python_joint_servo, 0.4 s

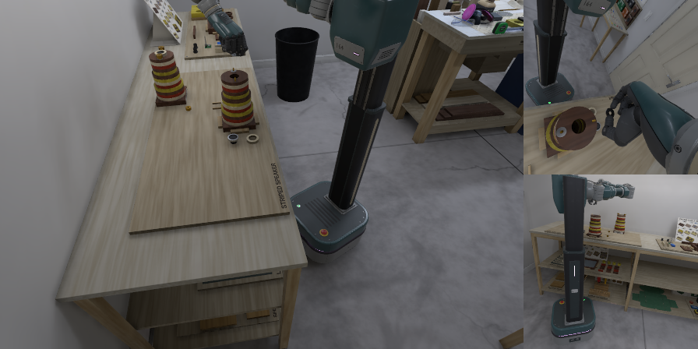R joints 104 66 -93 104 132 -87 -73, 422 -204 1169, 0 -1 -100, -38 92 -1, 6, tips 17 32 106, 18 63 108, 7 44 70, -10 41 62, -21 40 56. Torso joints 787. Base. Camera 869 673 1584, -37 -60 -71, -84 54 -1
arm.servo_j([1.808, 1.159, -1.629, 1.817, 2.312, -1.517, -1.275])
arm.gripper.move(0.006)
arm.move_thumb(0.017, 0.032, 0.106)
arm.move_index(0.018, 0.063, 0.108)
arm.move_middle(0.007, 0.044, 0.070)
arm.move_ring(-0.010, 0.041, 0.062)
arm.move_little(-0.021, 0.040, 0.056)
torso.move(0.787)
base.move(0.000, 0.000, 0.000)

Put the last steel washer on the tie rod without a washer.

arm.servo_j([1.777, 1.163, -1.636, 1.822, 2.292, -1.492, -1.294])
arm.gripper.move(0.005)
arm.move_thumb(0.017, 0.033, 0.106)
arm.move_index(0.018, 0.061, 0.107)
arm.move_middle(0.007, 0.044, 0.069)
arm.move_little(-0.021, 0.040, 0.055)
